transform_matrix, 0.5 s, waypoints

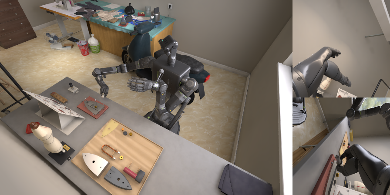R 481 -388 90, 58 29 -76, -31 94 13, 8, tips 15 31 124, 16 64 125, 6 45 62, -10 42 56, -22 42 51. L 462 1 508, 53 -83 16, -69 -54 -49, 96, tips 15 12 123, 21 -106 124, 4 -106 125, -13 -107 122, -28 -104 102. Base. Camera 910 508 1088, -51 -44 -74, -68 74 3
right matrix: -0.756 -0.306 0.579 0.481 -0.158 0.943 0.293 -0.388 -0.636 0.130 -0.761 0.090; gripper: 0.008; thumb: 0.015 0.031 0.124; index: 0.016 0.064 0.125; middle: 0.006 0.045 0.062; ring: -0.010 0.042 0.056; little: -0.022 0.042 0.051
left matrix: -0.490 -0.689 0.534 0.462 -0.151 -0.536 -0.831 0.001 0.858 -0.488 0.159 0.508; gripper: 0.096; thumb: 0.015 0.012 0.123; index: 0.021 -0.106 0.124; middle: 0.004 -0.106 0.125; ring: -0.013 -0.107 0.122; little: -0.028 -0.104 0.102
base: 0.000 0.000 0.000

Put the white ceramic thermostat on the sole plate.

right matrix: -0.883 0.044 0.468 0.489 0.124 0.982 0.143 -0.394 -0.453 0.184 -0.872 0.104; gripper: 0.000; thumb: 0.017 0.048 0.118; index: 0.019 0.046 0.119; middle: 0.006 0.044 0.063; little: -0.022 0.041 0.051
left matrix: -0.492 -0.688 0.534 0.462 -0.151 -0.536 -0.830 0.001 0.857 -0.489 0.160 0.508
base: 0.000 0.000 -0.001
